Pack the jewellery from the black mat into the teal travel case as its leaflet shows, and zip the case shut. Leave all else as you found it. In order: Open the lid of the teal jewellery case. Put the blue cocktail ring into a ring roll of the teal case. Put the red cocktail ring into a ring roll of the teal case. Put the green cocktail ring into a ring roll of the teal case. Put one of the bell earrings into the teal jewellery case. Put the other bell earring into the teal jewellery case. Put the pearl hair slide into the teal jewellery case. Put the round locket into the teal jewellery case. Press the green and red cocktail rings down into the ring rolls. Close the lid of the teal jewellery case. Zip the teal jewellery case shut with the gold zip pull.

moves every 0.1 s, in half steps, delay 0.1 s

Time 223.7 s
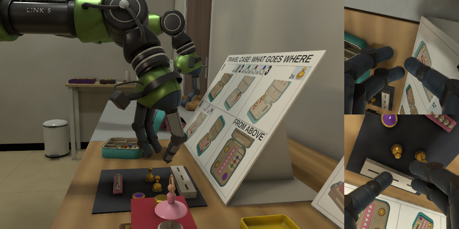C511 R496542362504598517429491569020t500481646i512518647m488518646e395477361 L508531446482596477596523519005t500512645i512482647m488498643e415472465

hold
hold
hold
hold
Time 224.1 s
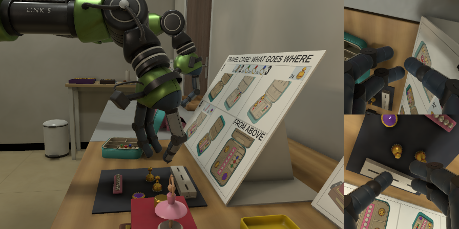C511 R496542362504598517429491569020t500481646i512518647m488518646e395477361 L508531446482596477596523519005t500512645i512482647m488498643e415472465

hold
hold
hold
hold
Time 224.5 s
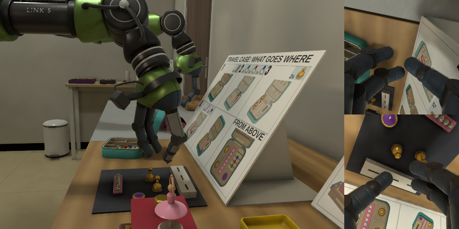C511 R496542362504598517429491569020t500481646i512518647m488518646e395477361 L508531446482596477596523519005t500512645i512482647m488498643e415472465

hold
hold
hold
hold
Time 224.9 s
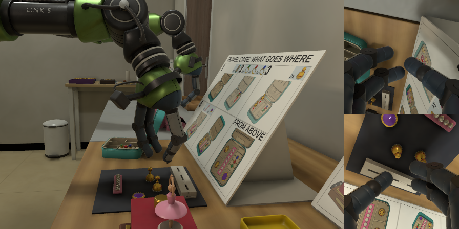C511 R496542362504598517429491569020t500481646i512518647m488518646e395477361 L508531446482596477596523519005t500512645i512482647m488498643e415472465

hold
hold
hold
hold
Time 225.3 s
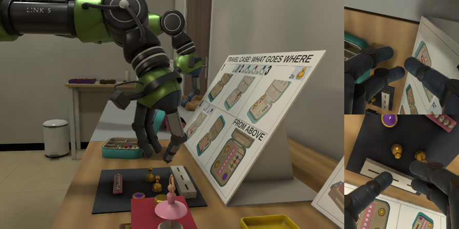C511 R496542362504598517429491569020t500481646i512518647m488518646e395477361 L508531446482596477596523519005t500512645i512482647m488498643e415472465

hold
R498500500
R498508500
R498520500
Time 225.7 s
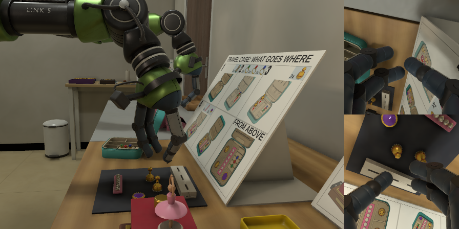C511 R496542362504598517429491569020t500481646i512518647m488518646e395477361 L508531446482596477596523519005t500512645i512482647m488498643e415472465

R500536500
R500546500
R500546500
R498538500
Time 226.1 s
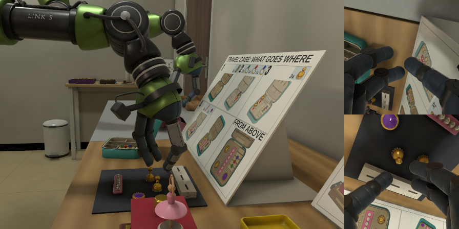C511 R497548362504598517429491569020t500481646i512518647m488518646e397476361 L508531446482596477596523519005t500512645i512482647m488498643e415472465

R498526500
R498514500
hold
hold
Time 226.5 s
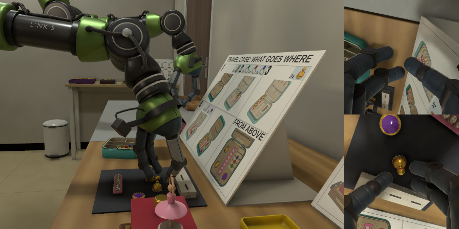C511 R497553362504598517429491569020t500481646i512518647m488518646e397476361 L508531446482596477596523519005t500512645i512482647m488498643e415472465

hold
hold
hold
hold
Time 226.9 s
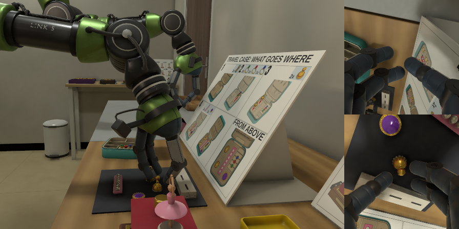C511 R497553362504598517429491569020t500481646i512518647m488518646e397476361 L508531446482596477596523519005t500512645i512482647m488498643e415472465

hold
hold
hold
hold
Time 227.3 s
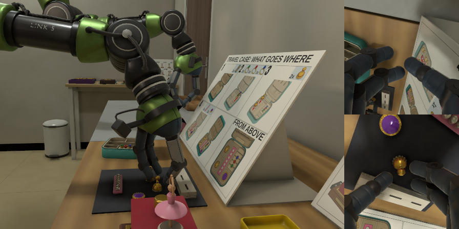C511 R497553362504598517429491569020t500481646i512518647m488518646e397476361 L508531446482596477596523519005t500512645i512482647m488498643e415472465

hold
hold
hold
hold
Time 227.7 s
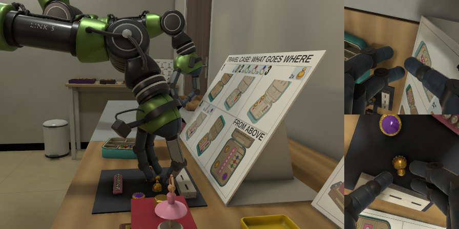C511 R497553362504598517429491569020t500481646i512518647m488518646e397476361 L508531446482596477596523519005t500512645i512482647m488498643e415472465

hold
hold
hold
hold
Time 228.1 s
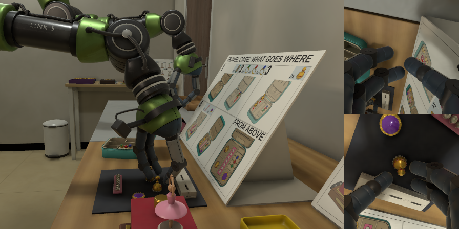C511 R497553362504598517429491569020t500481646i512518647m488518646e397476361 L508531446482596477596523519005t500512645i512482647m488498643e415472465

hold
hold
hold
hold
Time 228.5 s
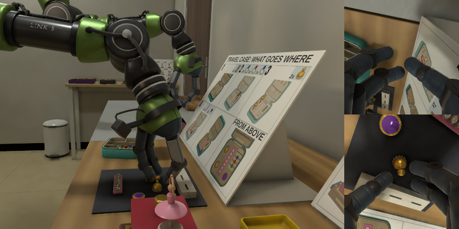C511 R497553362504598517429491569020t500481646i512518647m488518646e397476361 L508531446482596477596523519005t500512645i512482647m488498643e415472465

hold
hold
hold
hold
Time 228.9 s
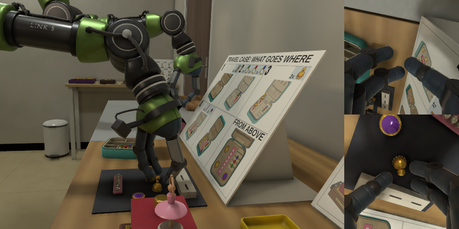C511 R497553362504598517429491569020t500481646i512518647m488518646e397476361 L508531446482596477596523519005t500512645i512482647m488498643e415472465

hold
hold
hold
hold
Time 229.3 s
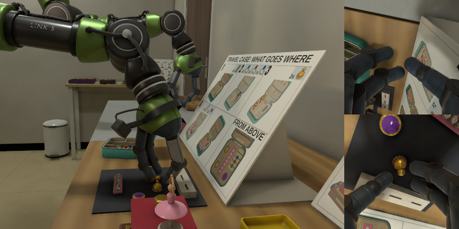C511 R497553362504598517429491569020t500481646i512518647m488518646e397476361 L508531446482596477596523519005t500512645i512482647m488498643e415472465

hold
hold
hold
hold
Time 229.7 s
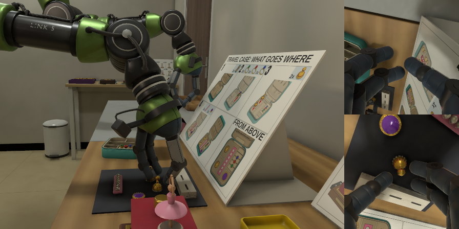C511 R497553362504598517429491569020t500481646i512518647m488518646e397476361 L508531446482596477596523519005t500512645i512482647m488498643e415472465

hold
hold
hold
hold
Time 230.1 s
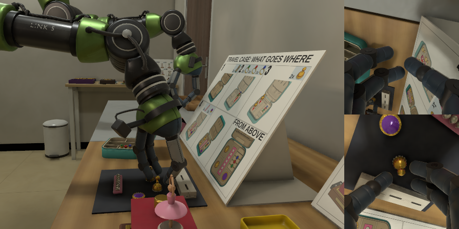C511 R497553362504598517429491569020t500481646i512518647m488518646e397476361 L508531446482596477596523519005t500512645i512482647m488498643e415472465

hold
Rt500503501i500497500
hold
Rt500504500
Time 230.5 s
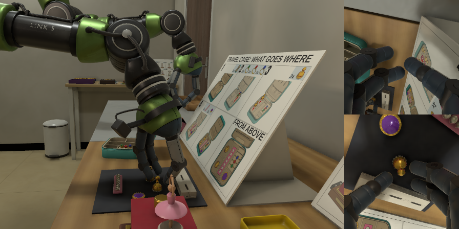C511 R497553362504598517429491569019t500481646i512518647m488518646e397476361 L508531446482596477596523519005t500512645i512482647m488498643e415472465

Rt500505500i500496500
Rt500506499i500496500
Rt500506499i500496500
Ri500496499
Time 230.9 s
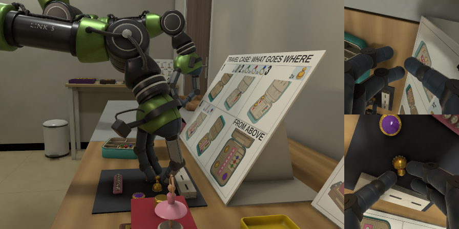C511 R497553362504598517429491569012t500487646i512513647m488518646e397476361 L508531446482596477596523519005t500512645i512482647m488498643e415472465

Ri500495499
Rt500502500i500495499
Rt500503499
Rt500505499i500494498
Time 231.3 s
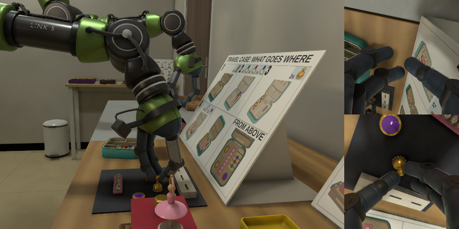C511 R497553362504598517429491569008t500489646i512510647m488518646e397476361 L508531446482596477596523519005t500512645i512482647m488498643e415472465

Rt500506498i500493497
Rt500506498
hold
hold
